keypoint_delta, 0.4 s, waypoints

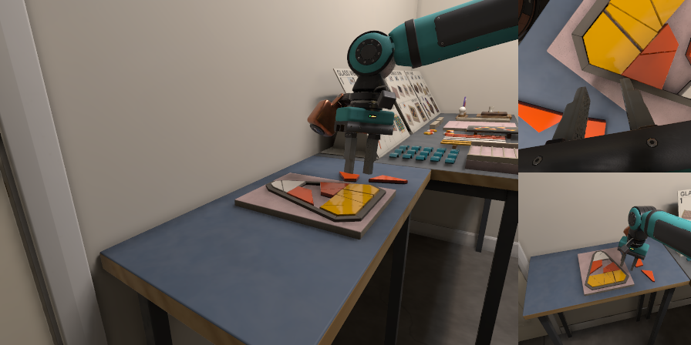R 202 178 596, -12 98 -16, -94 -16 -29, 36. Camera 229, -1 29 96, 100 4 0

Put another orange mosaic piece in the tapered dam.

R542498527500499554540510495
